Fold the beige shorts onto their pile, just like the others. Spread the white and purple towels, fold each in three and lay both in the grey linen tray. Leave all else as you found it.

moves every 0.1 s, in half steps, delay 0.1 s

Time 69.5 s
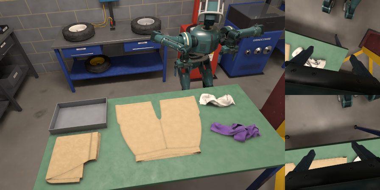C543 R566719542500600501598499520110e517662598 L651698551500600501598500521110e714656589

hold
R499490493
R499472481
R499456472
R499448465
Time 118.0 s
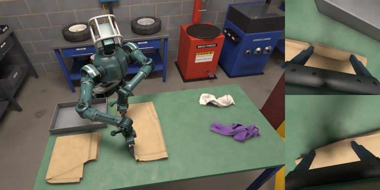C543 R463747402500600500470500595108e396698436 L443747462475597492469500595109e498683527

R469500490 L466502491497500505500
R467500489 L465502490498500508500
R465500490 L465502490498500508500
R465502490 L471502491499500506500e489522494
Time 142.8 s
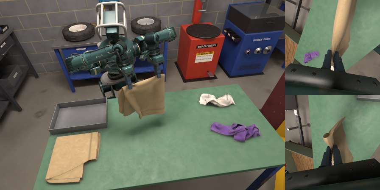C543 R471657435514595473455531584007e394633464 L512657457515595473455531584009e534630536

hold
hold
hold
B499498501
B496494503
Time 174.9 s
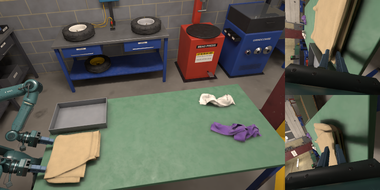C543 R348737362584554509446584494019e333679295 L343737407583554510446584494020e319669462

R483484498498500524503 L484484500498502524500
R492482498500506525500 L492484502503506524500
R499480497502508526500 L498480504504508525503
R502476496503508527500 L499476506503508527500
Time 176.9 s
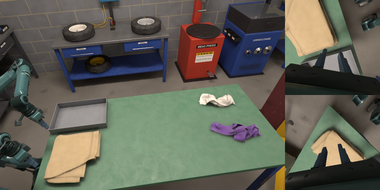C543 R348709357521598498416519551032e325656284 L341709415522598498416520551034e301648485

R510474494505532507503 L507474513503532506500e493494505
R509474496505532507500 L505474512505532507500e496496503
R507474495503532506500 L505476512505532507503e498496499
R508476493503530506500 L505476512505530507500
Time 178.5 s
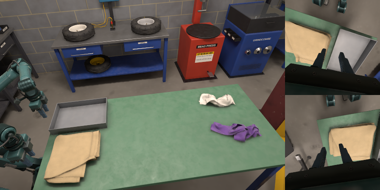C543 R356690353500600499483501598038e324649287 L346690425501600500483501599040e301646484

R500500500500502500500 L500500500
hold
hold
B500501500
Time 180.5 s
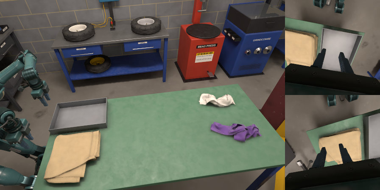C543 R343690376500600500494500600038e306649311 L339690449500600500493500600040e300646510

B492537487
B492538486
B492539486
B492540486
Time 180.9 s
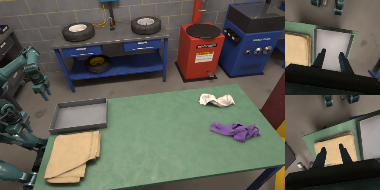C543 R337690388500600500498500600038e298649325 L336690460500600500498500600040e299646523

B492540486
B492539486
B492538486
B492538486
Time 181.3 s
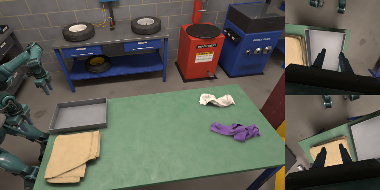C543 R331690401500600500502500600038e289649339 L333690473500600500502500600040e300646537

B492538486
B493537487
B493536487
B493535488
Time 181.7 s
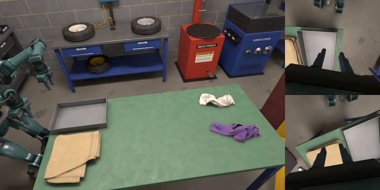C543 R327690413500600500506500600038e282649353 L331690485500600500506500600040e301646551

B493533488
B493531489
B494529490
B494527490
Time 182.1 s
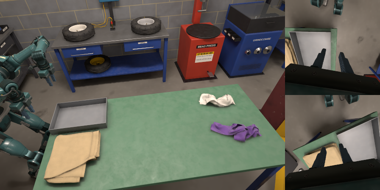C543 R323690424500600500510500600038e276649366 L330690496500600500510500600040e302646562

B495525491
B495523492
B496520493
B496517493
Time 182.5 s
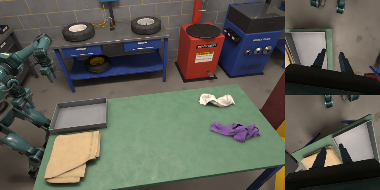C543 R321690432500600500513500599038e272649376 L330690504500600500512500599040e303646571

R501500498 B497515494
B497512496
B498509497
B499506498
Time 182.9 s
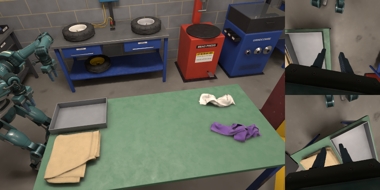C543 R319690436500600500514500599038e269649381 L329690508500600500514500599040e304646577

B499504499
B500502499
B501502498
B501505497
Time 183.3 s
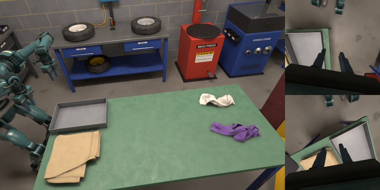C543 R319690437500600500514500599038e269649383 L329690509500600500514500599040e304646578

B501509495
B502512492
B502514490
B503516489
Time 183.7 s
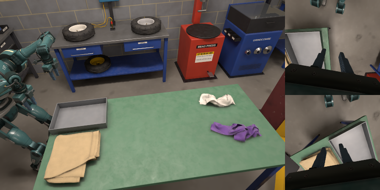C543 R319690439500600500516500599038e268649386 L331690511500600500516500599040e307646580

B503519487
B504522486
B504524484
B505526482
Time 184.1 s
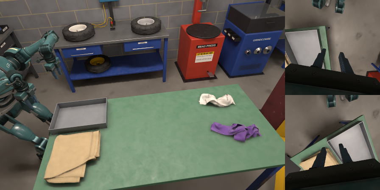C543 R320690444500600500520500598038e267649391 L334690514500600500520500598040e312646584

B505528481
B505530480
B506532478
B506534477
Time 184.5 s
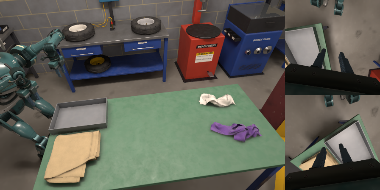C543 R321690450500600500526500597038e265649400 L340690519500600500526500597040e321646590

B506535477
B507537476
B507538475
B507538474
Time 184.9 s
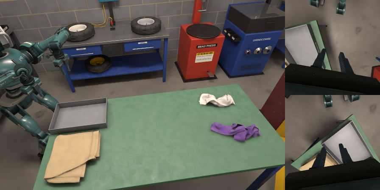C543 R322690457500600500533500594038e263649412 L346690525500600500533500594040e333646597

B507538474
B508539474
B508539474
B507539473
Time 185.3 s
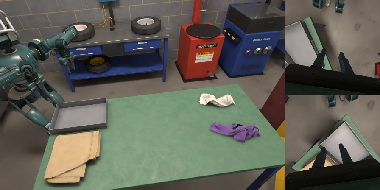C543 R325690464500600500540500592038e262649425 L353690530500600500539500592040e347646604

B507539473
B507539474
B507538475
B507537475
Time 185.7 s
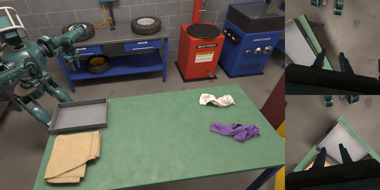C543 R328690473500600500548500588038e262649438 L363690536500600500548500588040e361646609

B507535476
B506534477
B506533478
B506531479
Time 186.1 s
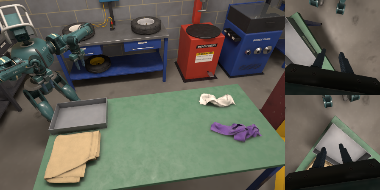C543 R332690479500600500554500584038e263649449 L371690540500600500554500584040e375646613

B505529480
B505528481
B505526483
B504523485
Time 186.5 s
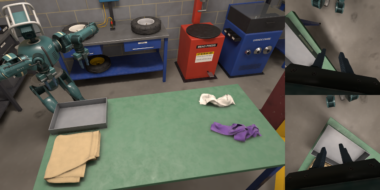C543 R334690484500600500559500581038e265649459 L377690543500600500558500581040e386646616

B503520486
B503518488
B503516490
B502513491
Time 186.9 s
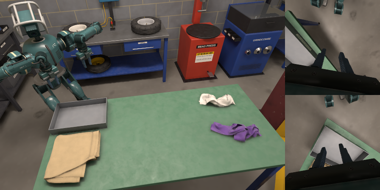C543 R337690488500600500562500578038e266649466 L382690545500600500562500578040e394646617

B502510493
B501507495
hold
B500501499
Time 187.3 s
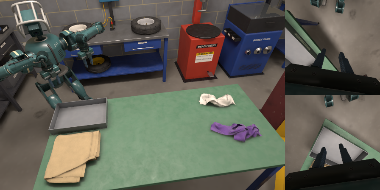C543 R338690490500600500564500577038e267649469 L384690545500600500564500577040e399646618

B501501500
B501502499
B501504499
B502505498
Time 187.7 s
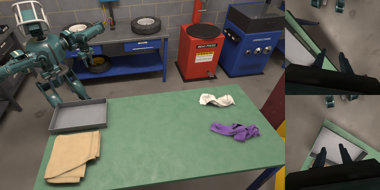C543 R339690490500600500564500577038e267649470 L385690545500600500564500577040e399646618

B503506498
B503507498
B504509497
B504510497
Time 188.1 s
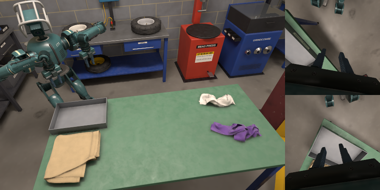C543 R341690491500600500564500577038e269649471 L387690546500600500564500577040e402646618

B505511496
B505512496
B506513495
B506515495
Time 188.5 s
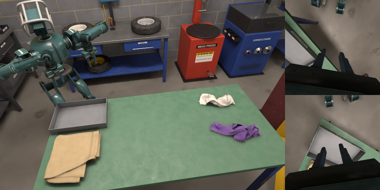C543 R344690493500600500565500576038e272649474 L391690547500600500565500576040e407646619

B507516495
B508517494
B508518494
B508519493
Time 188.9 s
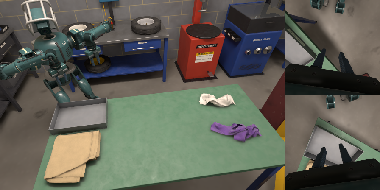C543 R350690495500600500567500575038e277649477 L398690549500600500566500575040e414646621

B509520493
B510522493
B510523493
B510524492
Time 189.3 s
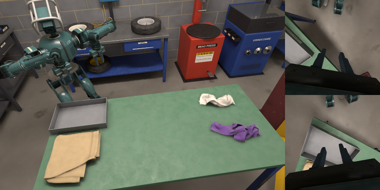C543 R357690498500600500568500573038e283649481 L406690551500600500568500573040e423646622

B511525491
B512526491
B512526491
B512527491
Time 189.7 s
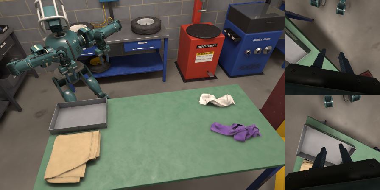C543 R364690501500600500570500572038e291649486 L414690553500600500570500572040e435646624

B513528490
B513530490
B513531489
B514532489
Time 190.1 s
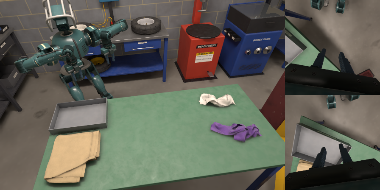C543 R373690504500600500572500569038e300649492 L425690554500600500572500570040e448646625

B515532489
B515532489
B515533489
B515535488
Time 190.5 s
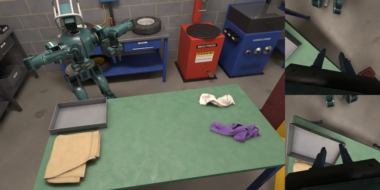C543 R385690508500600500575500567038e311649498 L439690556500600500574500567040e463646626

B515535488
B516535488
B516536488
B516537487
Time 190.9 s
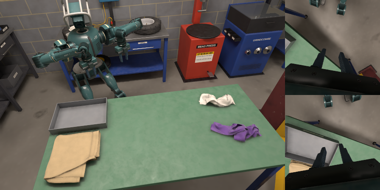C543 R396690511500600500577500564038e322649504 L451690558500600500576500564040e479646626

B517537487
B517538487
B517539487
B517539487
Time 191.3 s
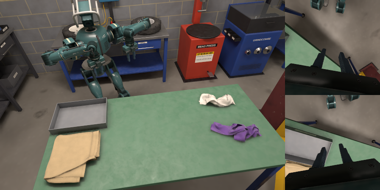C543 R411690515500600500579500561038e335649510 L468690559500600500579500561040e496646626

B518539487
B518539487
B518539486
B518540486
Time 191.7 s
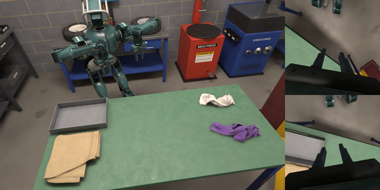C543 R425690518500600500582500557038e349649516 L484690559500600500582500558040e514646626

B518541486
B518541486
B518540486
B518541486
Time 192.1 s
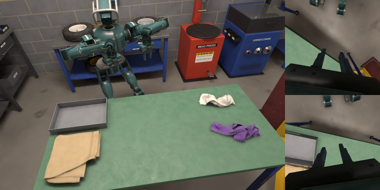C543 R439690520500600500584500554038e363649522 L500690559500600500584500554040e533646624

B518541486
B519541486
B519541486
B518541486
